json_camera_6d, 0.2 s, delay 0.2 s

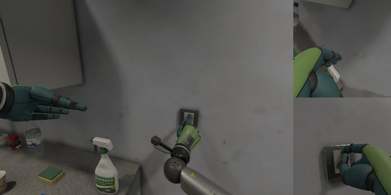R 163 138 605, 7 -1 100, 67 -74 -6, 0, tips 33 78 95, 29 110 121, 5 40 64, -10 38 59, -22 37 55. L -188 20 345, 70 26 67, 68 6 -73, 96, tips 15 12 123, 21 -106 124, 4 -106 125, -13 -107 122, -28 -104 102. Camera 1501, 0 -97 -26
{"right": {"position": [0.163, 0.138, 0.605], "rotation": [-0.738, -0.673, 0.044, 0.671, -0.739, -0.057], "gripper": 0.000, "thumb": [0.033, 0.078, 0.095], "index": [0.029, 0.110, 0.121], "middle": [0.005, 0.040, 0.064], "ring": [-0.010, 0.038, 0.059], "little": [-0.022, 0.037, 0.055]}, "left": {"position": [-0.188, 0.020, 0.345], "rotation": [0.230, -0.964, 0.134, 0.679, 0.060, -0.732], "gripper": 0.096, "thumb": [0.015, 0.012, 0.123], "index": [0.021, -0.106, 0.124], "middle": [0.004, -0.106, 0.125], "ring": [-0.013, -0.107, 0.122], "little": [-0.028, -0.104, 0.102]}}

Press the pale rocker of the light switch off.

{"right": {"position": [0.167, 0.134, 0.622], "rotation": [-0.737, -0.674, 0.044, 0.672, -0.739, -0.056], "gripper": 0.000, "thumb": [0.033, 0.078, 0.095], "index": [0.029, 0.111, 0.121], "middle": [0.005, 0.040, 0.064], "ring": [-0.010, 0.038, 0.059], "little": [-0.022, 0.037, 0.055]}, "left": {"position": [-0.188, 0.020, 0.345], "rotation": [0.230, -0.964, 0.134, 0.678, 0.060, -0.732], "gripper": 0.096, "thumb": [0.015, 0.012, 0.123], "index": [0.021, -0.106, 0.124], "middle": [0.004, -0.106, 0.125], "ring": [-0.013, -0.107, 0.122], "little": [-0.028, -0.104, 0.102]}}
